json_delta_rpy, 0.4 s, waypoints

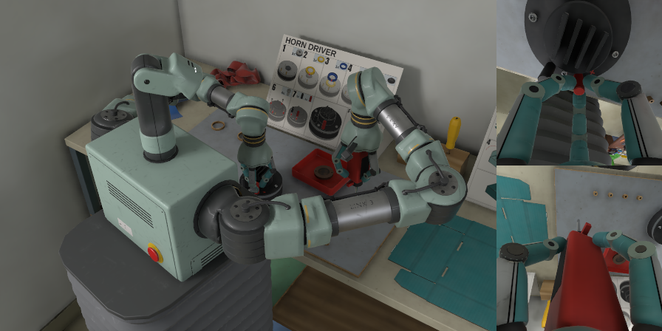R 449 -176 1053, 0 2 -100, 26 96 2, 39, tips 0 -26 144, 28 11 145, -24 13 145. L 374 102 892, -2 -2 -100, 89 -46 -1, 12, tips 0 14 146, 11 -7 146, -13 -7 147. Base. Camera -456 -784 1986, 51 57 -64, 71 -70 -5

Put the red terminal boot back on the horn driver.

{"right": {"position": {"x": -0.1, "y": 0.1, "z": 1.7}, "grip": 0.17, "thumb": {"thumb_x": -1.0, "thumb_y": 21.8, "thumb_z": -10.3}, "index": {"index_x": -36.0, "index_y": -15.0, "index_z": -20.0}, "middle": {"middle_x": 35.1, "middle_y": -15.8, "middle_z": -23.0}}, "left": {"position": {"x": 0.3, "y": 0.2, "z": 0.1}, "rotation": {"roll": 0.0, "pitch": -0.1, "yaw": 0.1}, "grip": 0.20, "thumb": {"thumb_x": 0.0, "thumb_y": 5.8, "thumb_z": 0.1}, "index": {"index_x": 11.6, "index_y": -5.9, "index_z": 1.3}, "middle": {"middle_x": -5.7, "middle_y": -3.8, "middle_z": -0.9}}, "base": {"forward": 0.1, "left": 0.1, "turn_left": -0.1}}
